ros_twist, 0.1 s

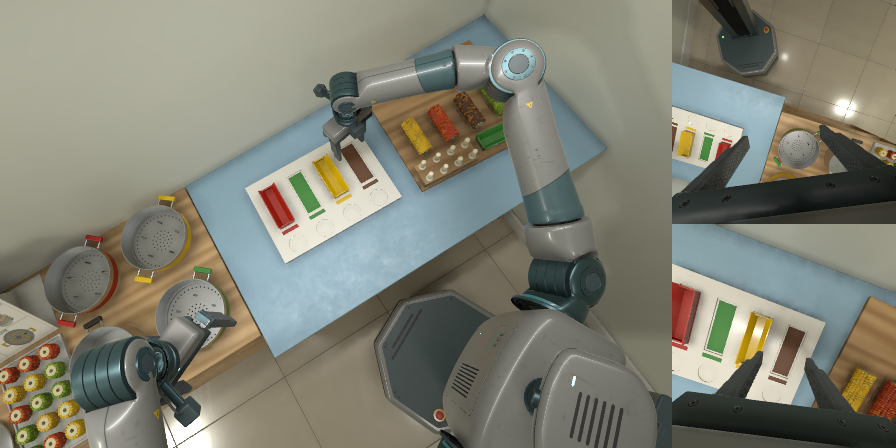R 667 -333 126, 1 0 -100, -26 -97 0, 76. L 587 267 386, 0 0 -100, 0 100 0, 128. Base. Camera 378 58 1086, 19 -18 -96, -83 -55 -7

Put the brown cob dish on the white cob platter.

right_twist: {linear: {x: -0.085, y: -0.278, z: 0.027}, angular: {x: 0.02, y: 0.02, z: 0.79}}
right_gripper: {position: 0.076}
left_twist: {linear: {x: 0.000, y: -0.003, z: 0.001}, angular: {x: 0.00, y: 0.00, z: 0.00}}
left_gripper: {position: 0.128}
cmd_vel: {linear: {x: 0.000, y: 0.000}, angular: {z: 0.00}}
